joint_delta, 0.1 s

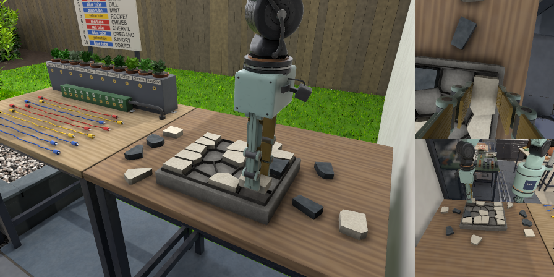R joints 53 46 101 1 34 -142, 513 -627 106, 0 1 -100, -100 2 0, 44. Torso joints 222. Camera -16 -826 472, 76 48 -44, 53 -85 -2

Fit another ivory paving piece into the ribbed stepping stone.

R497500506491489508490
